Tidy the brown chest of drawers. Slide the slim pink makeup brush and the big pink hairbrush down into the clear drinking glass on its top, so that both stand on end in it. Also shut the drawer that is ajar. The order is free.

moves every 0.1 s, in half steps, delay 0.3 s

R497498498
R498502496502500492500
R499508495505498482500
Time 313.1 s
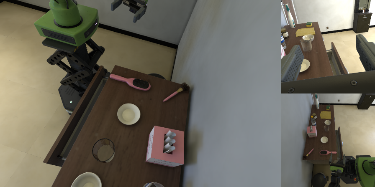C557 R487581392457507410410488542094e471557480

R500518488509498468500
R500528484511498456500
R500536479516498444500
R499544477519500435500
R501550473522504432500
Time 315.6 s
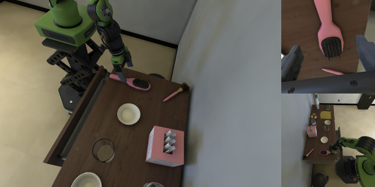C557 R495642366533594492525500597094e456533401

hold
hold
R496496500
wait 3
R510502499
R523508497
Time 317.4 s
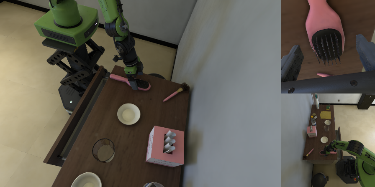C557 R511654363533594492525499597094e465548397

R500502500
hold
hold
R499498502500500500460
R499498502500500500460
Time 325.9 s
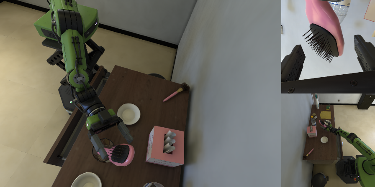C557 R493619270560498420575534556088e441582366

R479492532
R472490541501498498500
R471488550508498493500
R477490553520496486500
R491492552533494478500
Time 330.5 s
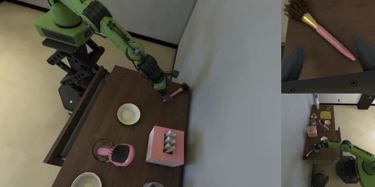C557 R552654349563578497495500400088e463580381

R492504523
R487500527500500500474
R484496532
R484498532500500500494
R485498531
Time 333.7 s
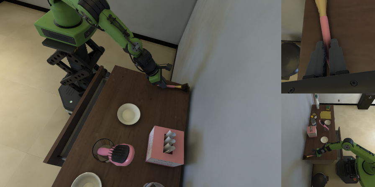C557 R547657362563578496494500400012e461571380

R415494523500530500500
R414500525500530500500
R418508522500530500500
R429512519502526501500
R446514513501518503500
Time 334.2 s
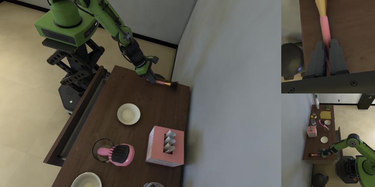C557 R530654367561577483473500404012e455556380

R465514510499512502500
R480512507
R488510505500502500534
hold
hold
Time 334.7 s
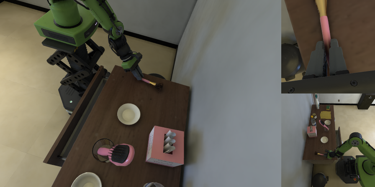C557 R513657371556577471454500411012e454553381

hold
R500498500
hold
hold
hold
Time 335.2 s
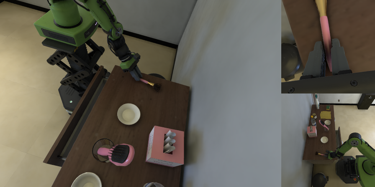C557 R512658371556577470453500412024e454554381

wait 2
R506496497502500504500
R517494491504500509500
R528492484508500514500
R534492480511500518500
R541496477512500523500
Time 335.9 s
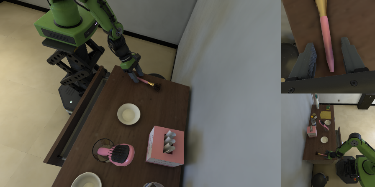C557 R513658371555578471453500412046e454553381

R543498476514500524500
R540502479511500520500
R530504483509500517500
R520504489506500513500
R513502494504500509500
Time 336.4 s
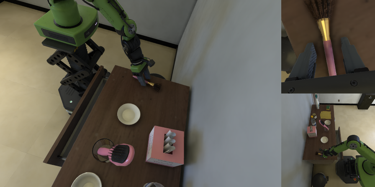C557 R523658366540589479453500412046e459555385

hold
R499498497500500500500
hold
R498498499500500500460
R499498502500500500460
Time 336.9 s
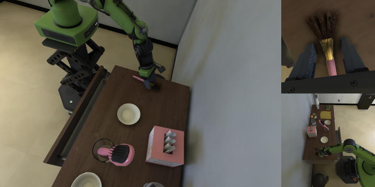C557 R528659363530594484454500411046e465561388

R499498502500500500460
R497496501500500500460
R497496501500500500473
hold
hold
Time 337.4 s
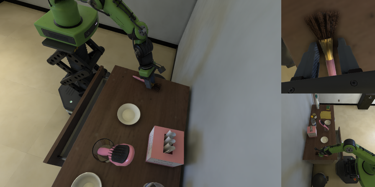C557 R528659363530594484454500411028e465561388

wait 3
R497484501
R496468500
R493448496498500496500
R488434489494502494500
R484418472488506489500
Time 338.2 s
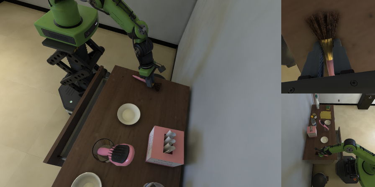C557 R528657363530594484454500411021e465560388

R479410456482508483500
R470408435474510476500
R465412420467512472500
R460420408467512470500
R457426402466512467500
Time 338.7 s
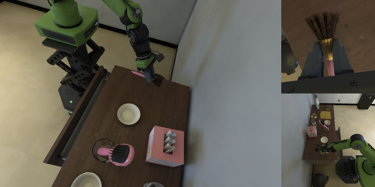C557 R525638355539588472449496414021e457546388

R451434396466512467500
R449442395466512467500
R448448392466510467500
R447454391466510467500
R445458390467510465500
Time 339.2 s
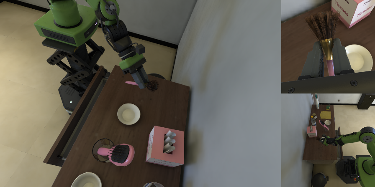C557 R513618329556561444437487423021e442536385

R443464389465510464500
R445470390462508462500
R444474392461508459500
R443482401464508461500e483618449
R450490414468506468500e493616464
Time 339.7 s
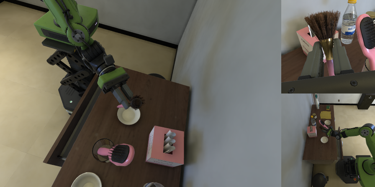C557 R500607300563521425426486434021e429545372

R464496438476504477500
R474502460486502485500
R488500481492500493500
R496500495497500498500
hold
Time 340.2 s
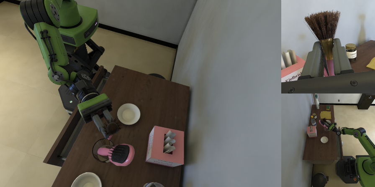C557 R487604276559483421419492442021e424572361

R500498504
hold
hold
hold
hold
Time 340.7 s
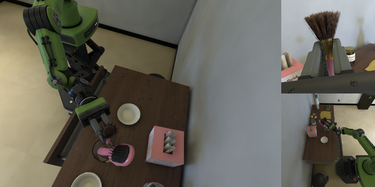C557 R486605275558480421419492442021e424578360

hold
R500496504
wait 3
R498506503
R496516502
R496528502
R494534503502500501500
R493542505
